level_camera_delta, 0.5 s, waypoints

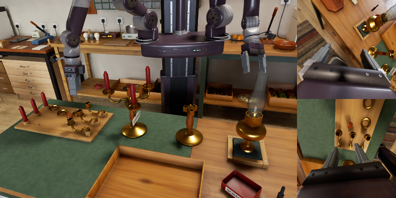R -351 429 874, -9 99 -10, -1 10 99, 50. L 460 398 920, 1 83 -55, -90 -24 -38, 94. Base. Camera 633, -3 49 87, 100 5 0

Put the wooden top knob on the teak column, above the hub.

R436610512510525490500 L500500500500500500500 B500500500
